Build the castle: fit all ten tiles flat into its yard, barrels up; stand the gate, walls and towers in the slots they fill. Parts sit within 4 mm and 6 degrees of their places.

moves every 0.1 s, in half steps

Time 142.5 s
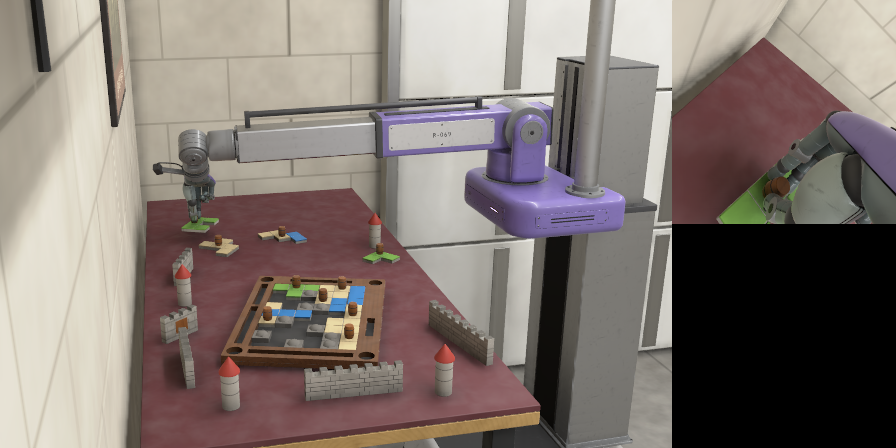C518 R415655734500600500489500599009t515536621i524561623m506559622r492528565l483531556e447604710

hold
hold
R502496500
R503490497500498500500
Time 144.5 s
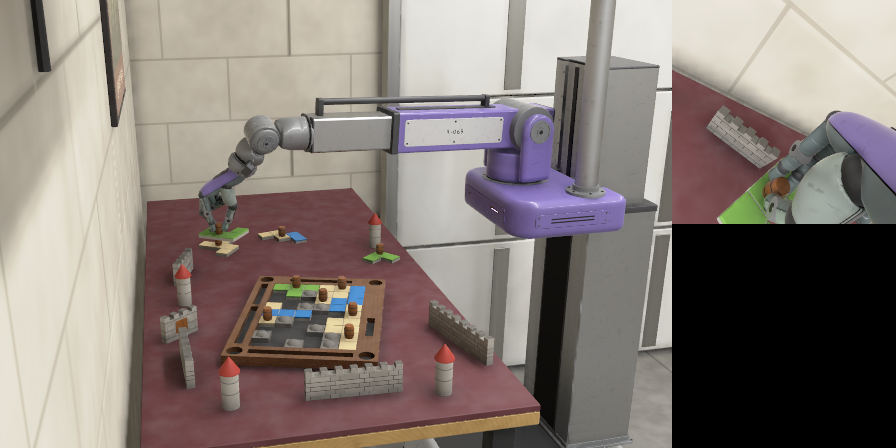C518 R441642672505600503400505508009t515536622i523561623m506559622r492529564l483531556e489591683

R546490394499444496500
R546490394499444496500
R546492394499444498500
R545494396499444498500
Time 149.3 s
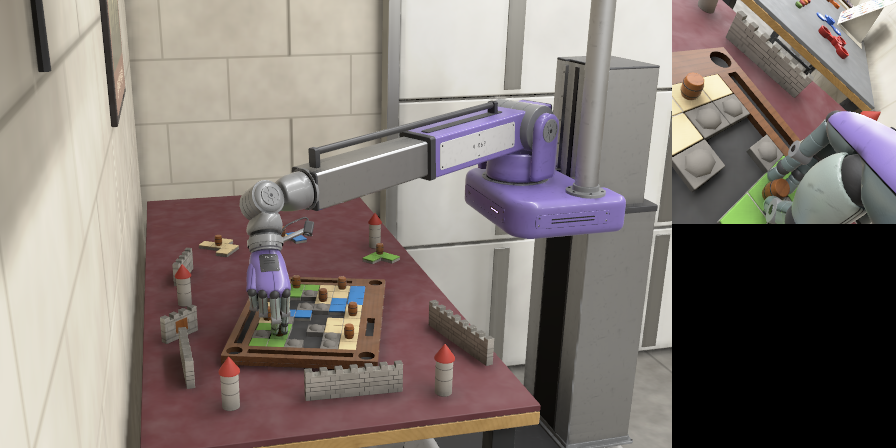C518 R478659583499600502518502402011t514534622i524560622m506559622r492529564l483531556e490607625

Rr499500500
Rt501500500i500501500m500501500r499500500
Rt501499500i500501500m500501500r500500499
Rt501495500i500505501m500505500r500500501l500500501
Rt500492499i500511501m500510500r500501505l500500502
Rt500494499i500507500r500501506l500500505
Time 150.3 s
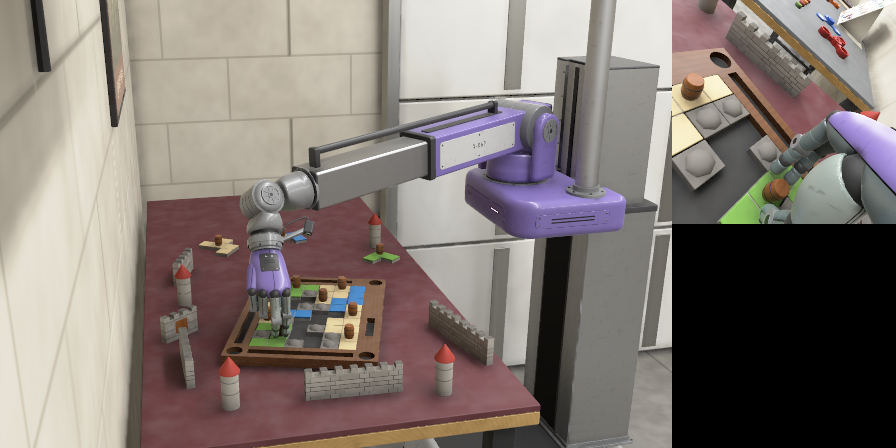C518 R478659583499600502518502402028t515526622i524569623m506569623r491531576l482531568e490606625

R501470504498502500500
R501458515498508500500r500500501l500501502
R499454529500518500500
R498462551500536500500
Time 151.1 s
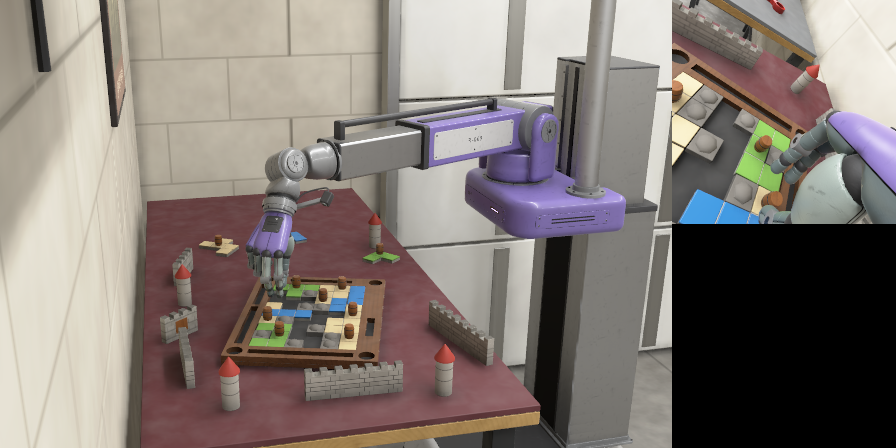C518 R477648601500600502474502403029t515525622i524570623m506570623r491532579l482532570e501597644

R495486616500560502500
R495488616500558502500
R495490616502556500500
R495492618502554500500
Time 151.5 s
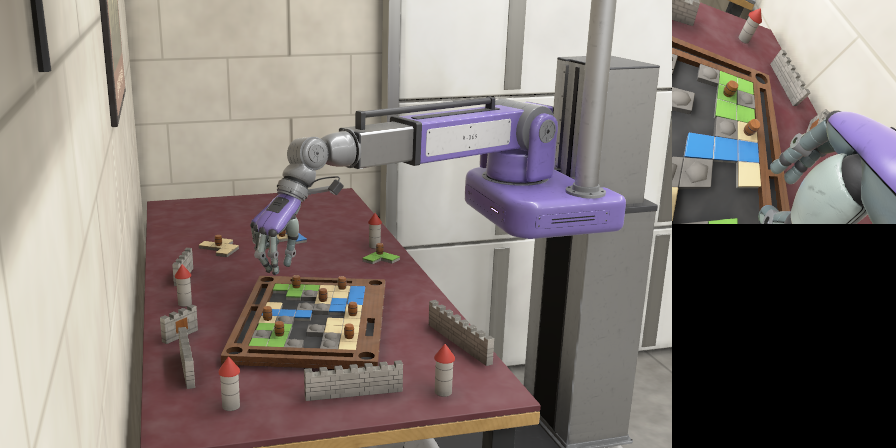C518 R476645628501600501434501425029t515525622i524570623m506570623r491532579l482532570e512596663

R495492618502552500500
R494494620502552500500
R494496620502554500500
R495496618502552500500
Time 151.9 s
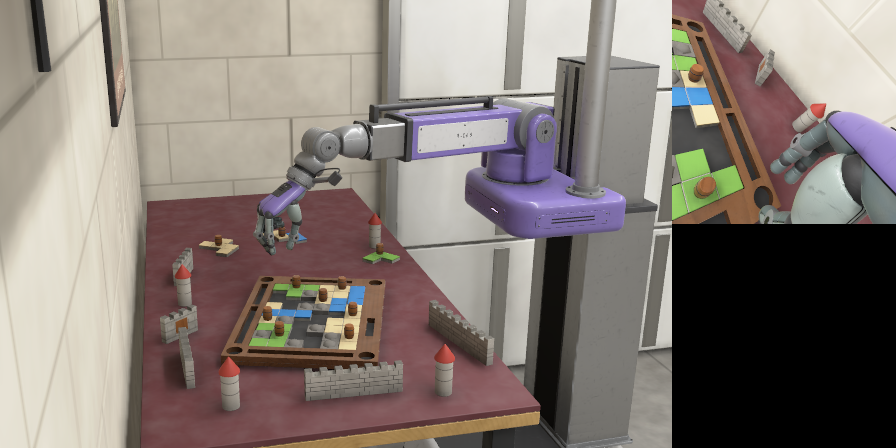C518 R475645651501600500411501454029t515525622i524570623m506570623r491532579l482532570e519595678

R494496620502552500500
R495498618502552500500
R494500620502554500500
R494500620502554500500
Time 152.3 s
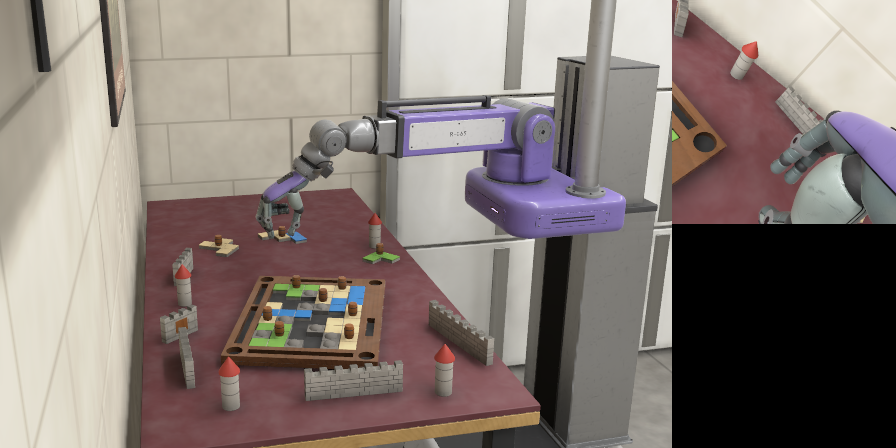C518 R474644672501600499401501485029t515525622i524570623m506570623r491532579l482532570e524595691

R494502622502554500500
R495504618504556499500
R495504618504556499500
R493506617502558500500
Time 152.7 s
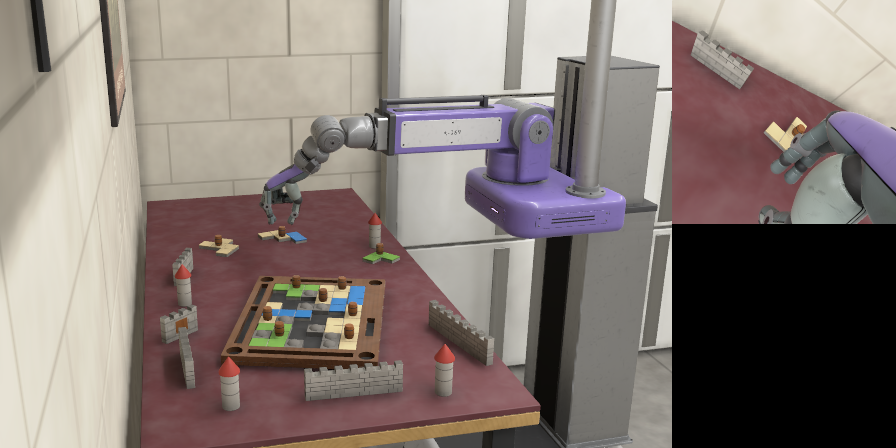C518 R473645699500600499404501528029t515525622i524570623m506570623r491532579l482532570e524595701

R494508614502560500500
R495510610502562499500
R495510600504560499500
R495512583504554501500
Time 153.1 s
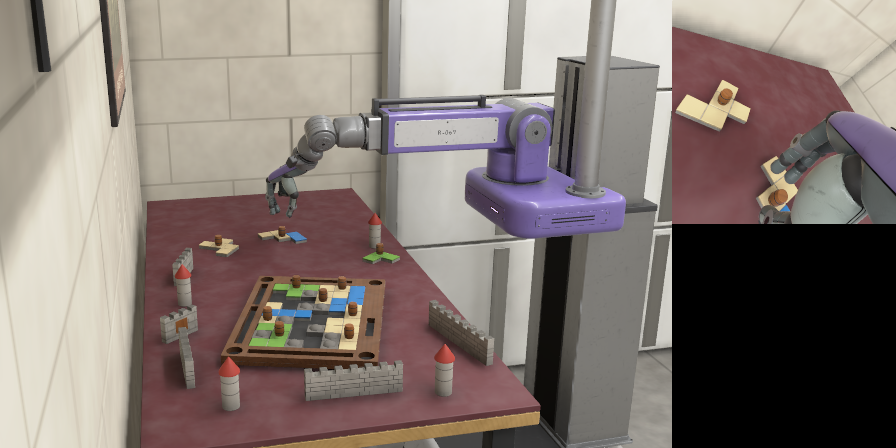C518 R472647720500600499424501565029t515525622i524570623m506570623r491532579l482532570e521597710

R497514563502548500500
R498516545502536499500
R498518533502524499500
R500512518
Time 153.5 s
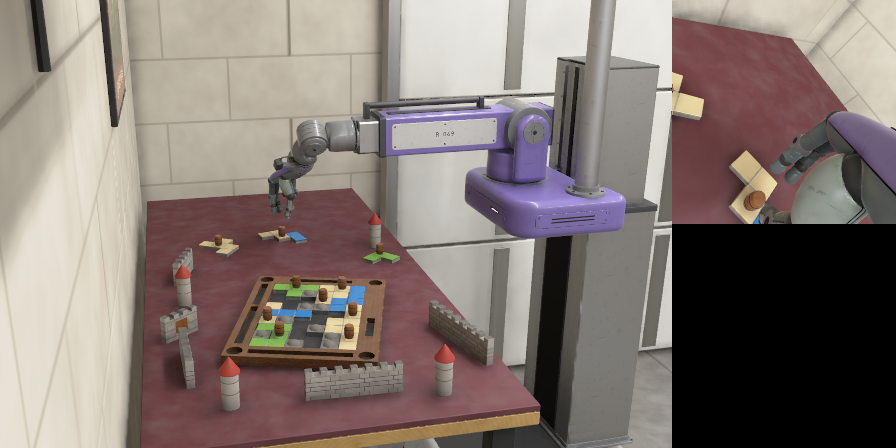C518 R471650728500600500440500580029t515525622i524570623m506570623r491532579l482532570e516599713

hold
hold
hold
R500522500
R500542500
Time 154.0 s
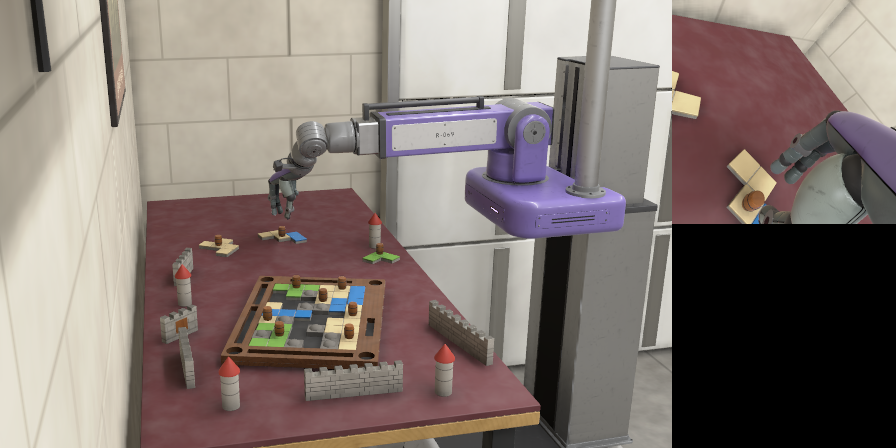C518 R471652728500600500440500580029t515525622i524570623m506570623r491532579l482532570e516601713

R500548502
R500540502t500502500i500496500m500499500
R501528502t500505500i500493500m500496500
R502518500t500505500i500493499
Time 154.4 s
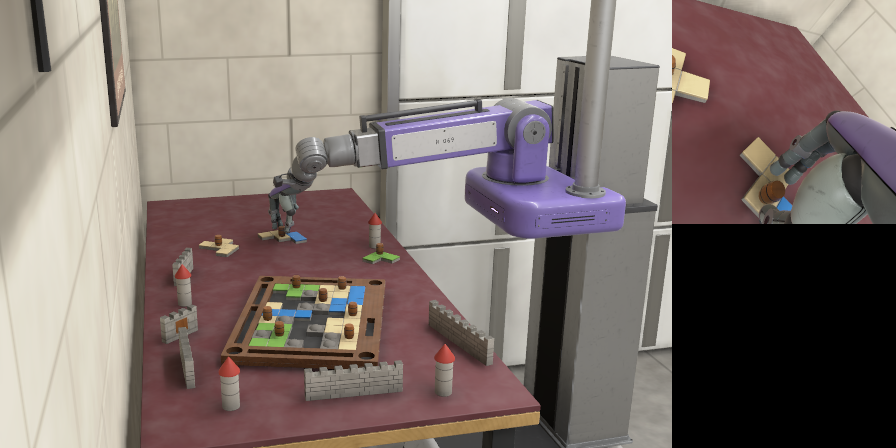C518 R471661728500600500440500580026t515527622i524567623m506569623r491532579l482532570e515608713

R502508500t500505500i500493499m500496500
R502504500t500505500i500495499m500496500
Rt500504500i500497500m500496500
Rt500505500i500498500m500496500
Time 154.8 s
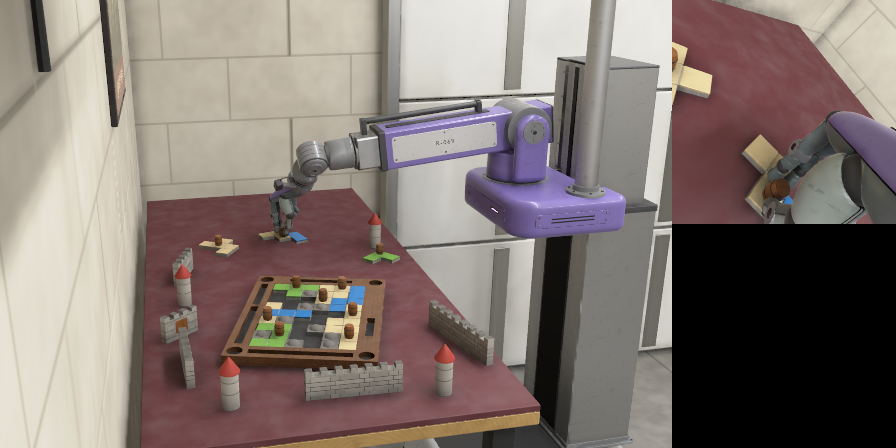C518 R471662728500600500440500580014t515533622i524560622m506564623r491532579l482532570e516609713

R500498502t500499500i500503501m500496501
Rm500496500
Rm500495500
Rt500503499i499498499m500499499
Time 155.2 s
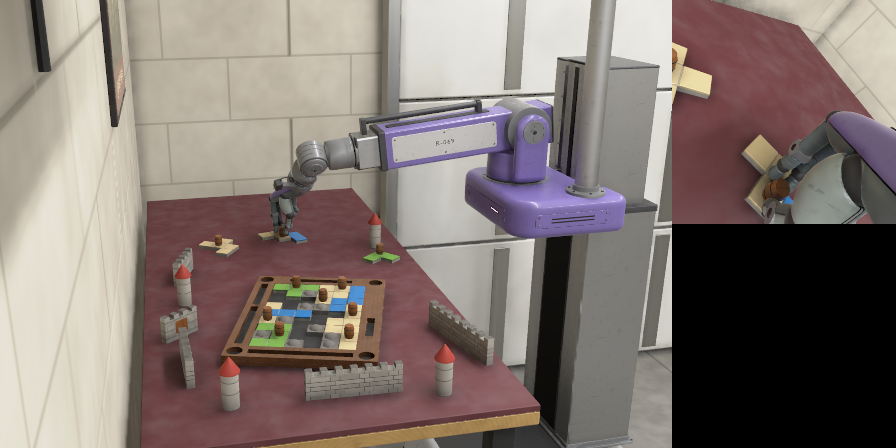C518 R471662728500600500440500580014t515532622i524563623m506560623r491532579l482532570e515609713

Rt501510497i499494499m500497498r500499498l501500499
Rt501512496i499493499m500496498r500499496l502499496
Rt501510497m500495498
Rt501511497i499494499m500494498r500499496l502499496
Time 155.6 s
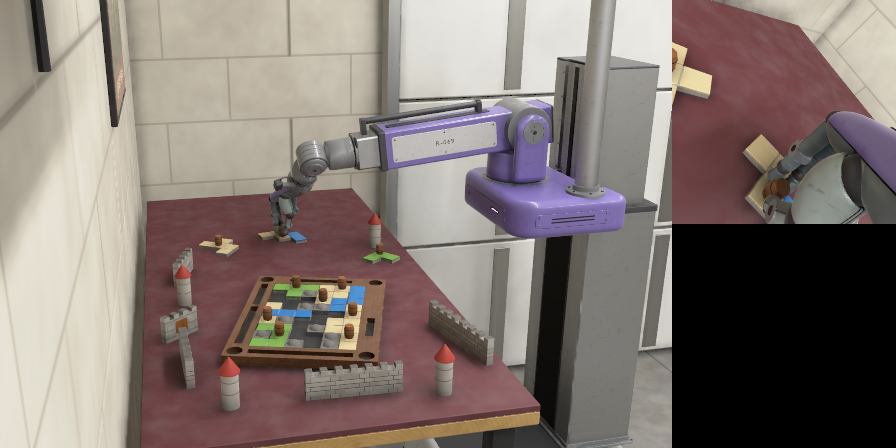C518 R471662728500600500440500580010t515534622i524560622m506559623r491531576l483531567e515609713

Rt501513496m500493497r500499496l501499496
Rt501514495i499494499r500499496l501499496
Rr500499496l501499496
Rm499493497r500499496l501500496
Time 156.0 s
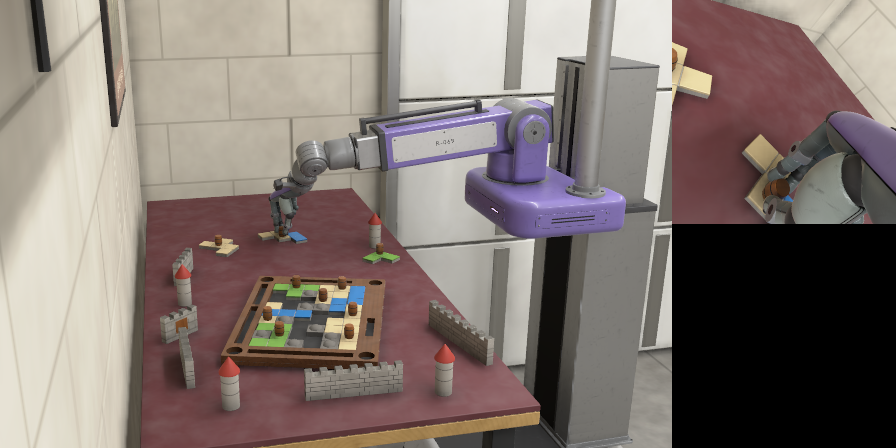C518 R471662728500600500440500580009t515535622i524559622m507559623r492529572l484530562e515609713

Rr500499496
R502488500r500499496
R502478499r500499496l500500498
R504468482500496500500
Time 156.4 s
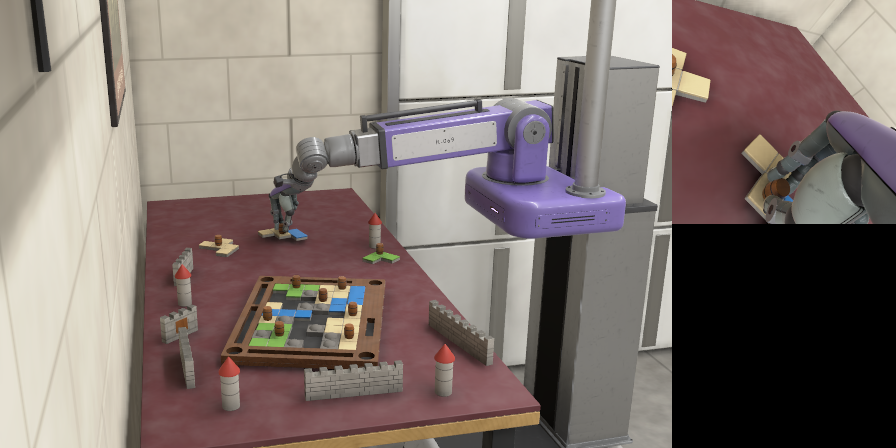C518 R471659728500600500440500580009t515535622i524559622m506559623r492528568l484530558e516608713

R507464461502488499500r500500496l500501499
R514464431502480499500
R519468410504474499500
R521472396504474501500i499494498r500500497
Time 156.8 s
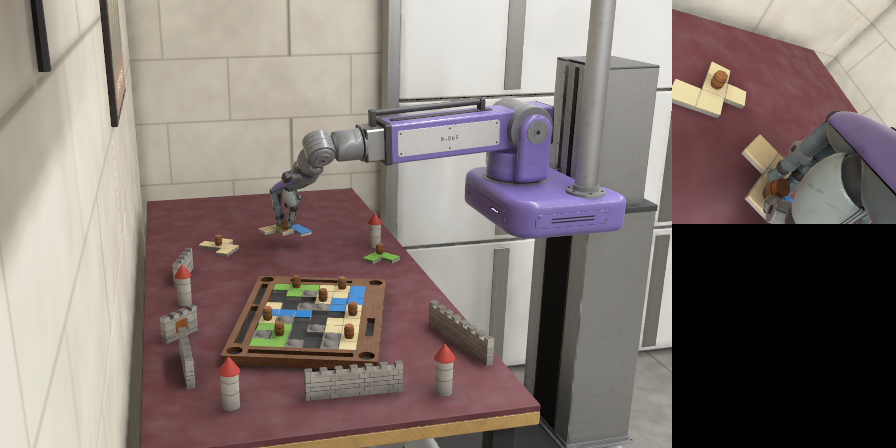C518 R474653713500600503429498570009t515535622i524559622m506559623r492528566l483531557e520602704

R521476392502474500500t502516494i498493498m500492496
R522480390502476499500t502518493i498491498m500491496
R522482390502478499500t503519492i498490497m500490495r500501498
R522484390502478500500
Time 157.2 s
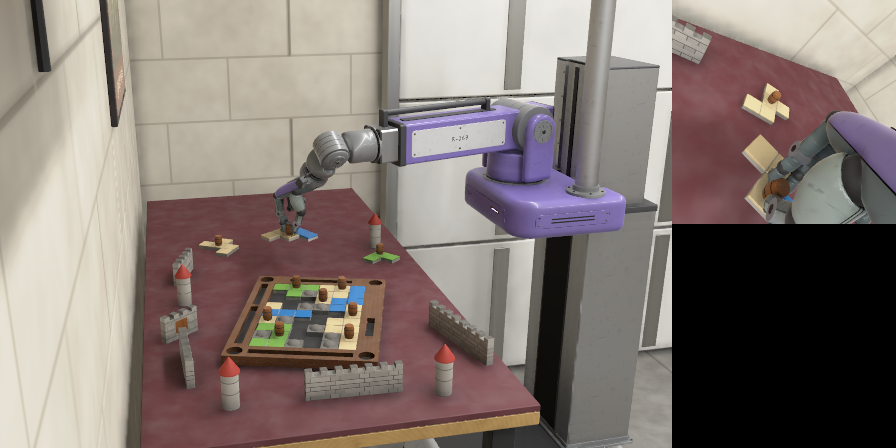C518 R478649693500600506420496559009t515535622i523559622m506558622r492528565l483531557e525599688

R522486390500478500500
R522486390500478500500t502519492
R521488392502478499500
R521490392502480499500
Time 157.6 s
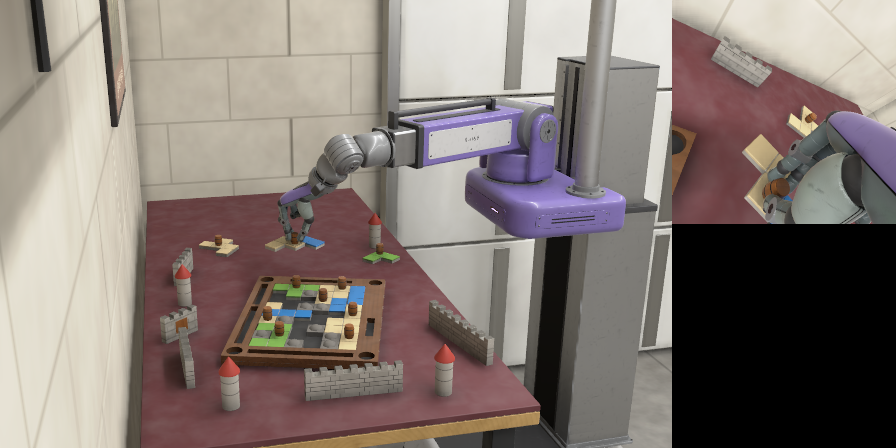C518 R482647671499600508411495546009t515535622i524559622m507558622r492529565l483531557e530598672

R522490390502480500500
R522490390500478500500
R524492391500478500500
R521494392500480500500
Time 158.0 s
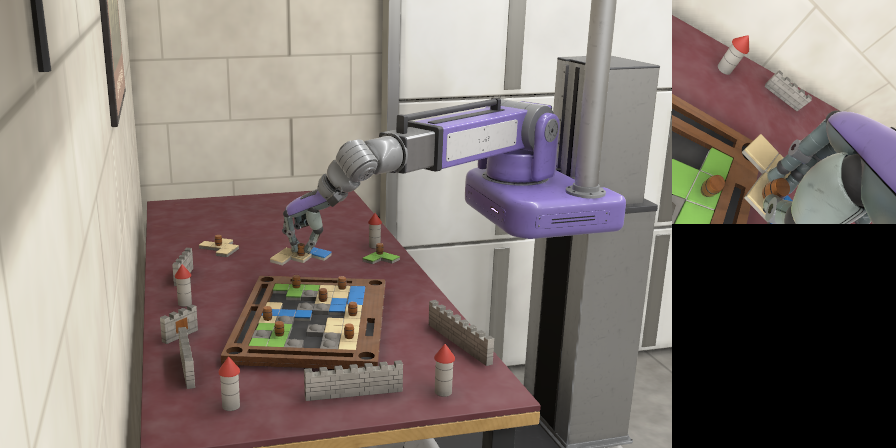C518 R487645645497599510405494531009t515535622i524559622m507558622r492529565l483531557e534596655

R522494390502480500500
R521496392502478500500
R522498390501476502500
R521502392501476502500
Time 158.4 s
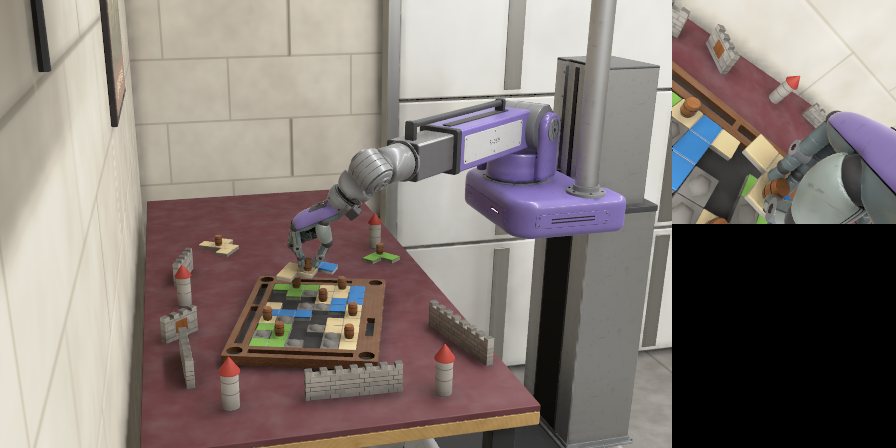C518 R491645626495599512402493518009t515535622i524559622m507558622r492529565l483531557e537596638

R522506390501476502500
R523512396502474500500
R521518402502472500500
R516528424500476502500
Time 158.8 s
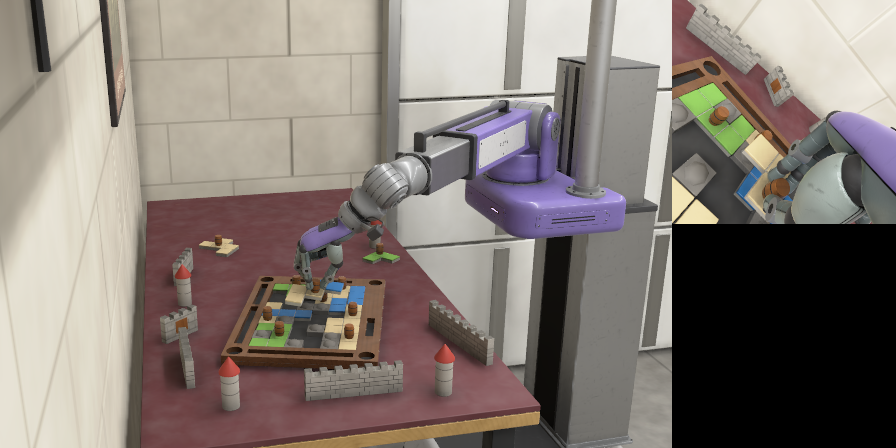C518 R495647604492599513400492500009t515535622i524559622m507558622r492529565l483531557e541599622

R510534449500484502500
R506532477
R501526494498496500500
R501514502t501516494i499492498m499492497
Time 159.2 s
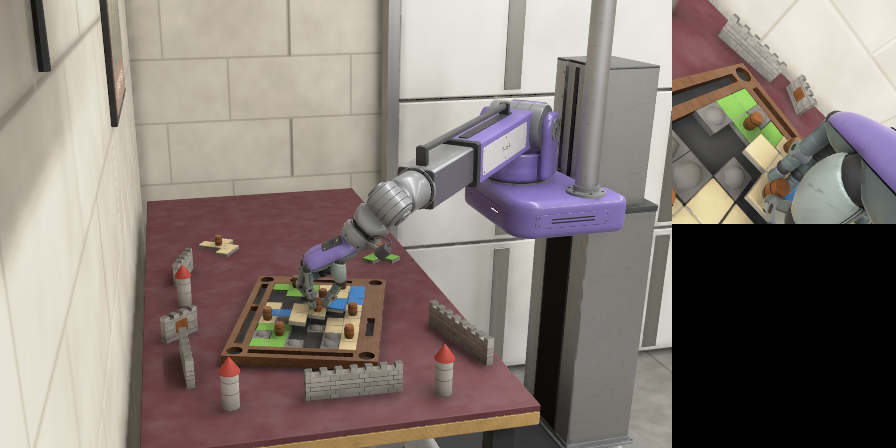C518 R496654597490599512401491492009t515535622i524559622m507558622r492529565l483531557e542605618

Rt501513495i499493498m499494497
hold
R499498504
hold
